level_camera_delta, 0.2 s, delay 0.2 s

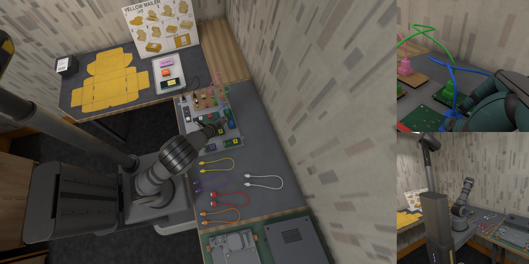R 2 859 437, -6 81 58, 94 -15 31, 0, tips 17 30 104, 14 46 106, 6 38 52. Base. Camera 903, -11 91 39, 99 12 0

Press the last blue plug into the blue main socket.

R499508496498500501500t496529485i507465477m500500501 B500500500
